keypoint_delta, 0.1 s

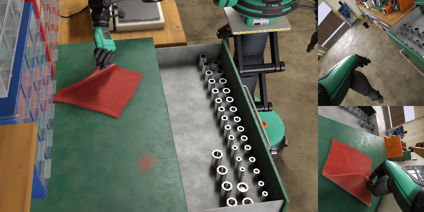R -213 956 1101, -40 88 -27, 60 3 -80, 0, tips 16 38 123, 16 58 125, 7 45 64, -10 42 57, -22 42 52. L 534 881 1041, 0 100 0, -13 0 99, 96, tips 15 12 123, 21 -106 124, 4 -106 125, -13 -107 122, -28 -104 102. Camera 1181, 0 73 68, 100 0 0

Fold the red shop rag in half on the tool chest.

R531497471500496488503497490t500504499i501497498m500500500r500500500l500500500 L500500500
